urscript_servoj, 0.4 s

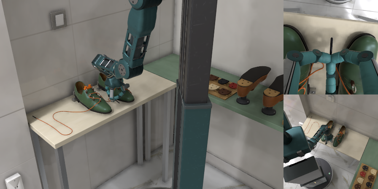R joints 55 12 72 -37 -94 -70, 231 -322 37, 4 -3 -100, 95 30 3, 0, tips 0 -8 137, 7 4 137, -7 4 136. Torso joints 828. Base. Camera 149 1215 934, -4 -87 -49, -100 5 -1
servoj([0.9518, 0.2031, 1.2511, -0.6446, -1.6351, -1.2252])
rq_move(255)
set_thumb([0.000, -0.008, 0.137])
set_index([0.007, 0.004, 0.137])
set_middle([-0.007, 0.004, 0.136])
set_torso([0.828])
set_base([0.000, 0.000, 0.0000])

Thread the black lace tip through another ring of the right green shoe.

servoj([0.9630, 0.1718, 1.4579, -0.3721, -1.8670, -0.5991])
set_thumb([0.000, -0.002, 0.134])
set_index([0.000, 0.000, 0.133])
set_middle([-0.002, 0.001, 0.132])
set_base([0.000, 0.000, 0.0003])
